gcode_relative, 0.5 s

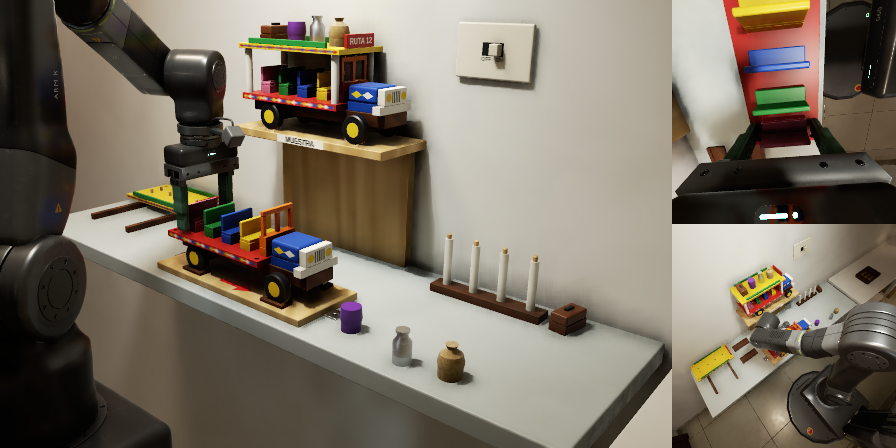R 417 102 884, -1 1 -100, -100 2 1, 74. Base. Camera -253 -732 1222, 73 61 -32, 64 -77 1

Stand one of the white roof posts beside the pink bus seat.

G91 G1 X0.4 Y-0.9 Z19.9 A0.0 B0.0 C0.0 S68.6
